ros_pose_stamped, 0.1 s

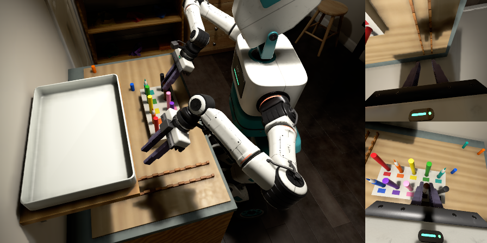R 439 -64 148, 56 12 -82, 22 -98 0, 18. L 496 329 202, 66 15 -73, -22 98 0, 39. Base. Camera 403 792 929, -3 -64 -77, -100 4 0
right_pose: {position: {x: 0.4394, y: -0.0639, z: 0.1478}, orientation: {x: -0.948, y: -0.106, z: -0.298, w: 0.032}}
right_gripper: {position: 0.0182}
left_pose: {position: {x: 0.4960, y: 0.3293, z: 0.2022}, orientation: {x: -0.102, y: 0.925, z: 0.042, w: 0.363}}
left_gripper: {position: 0.0392}
base: {forward: 0.0000, left: 0.0000, turn_left: 0.000}

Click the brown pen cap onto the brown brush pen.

right_pose: {position: {x: 0.4384, y: -0.0637, z: 0.1378}, orientation: {x: -0.948, y: -0.106, z: -0.298, w: 0.032}}
right_gripper: {position: 0.0002}
left_pose: {position: {x: 0.4960, y: 0.3293, z: 0.2021}, orientation: {x: -0.102, y: 0.925, z: 0.042, w: 0.364}}
